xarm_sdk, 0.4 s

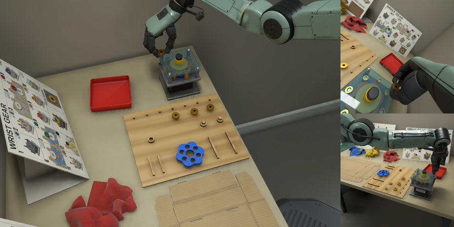R 812 -85 967, 0 0 -100, 66 75 0, 19, tips 21 35 149, 31 74 150, 8 74 150, -13 52 67. Base. Camera 263 716 1786, 34 -53 -77, -85 -52 -2
arm.set_servo_cartesian([811.7, -85.5, 966.8, -180.0, 0.1, 139.0])
arm.set_gripper_position(143)
arm.move_thumb(21.0, 35.3, 148.7)
arm.move_index(30.8, 73.6, 149.9)
arm.move_middle(8.2, 73.8, 149.5)
arm.move_ring(-13.4, 52.2, 67.0)
base.move(0.0, 0.0, 0.0)

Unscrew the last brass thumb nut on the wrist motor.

arm.set_servo_cartesian([812.7, -85.8, 966.6, -180.0, 0.0, 123.6])
arm.set_gripper_position(173)
arm.move_thumb(21.2, 32.6, 147.8)
arm.move_index(30.5, 75.4, 148.9)
arm.move_middle(8.2, 76.4, 148.8)
arm.move_ring(-13.3, 52.3, 67.1)
base.move(0.1, 0.0, 0.0)
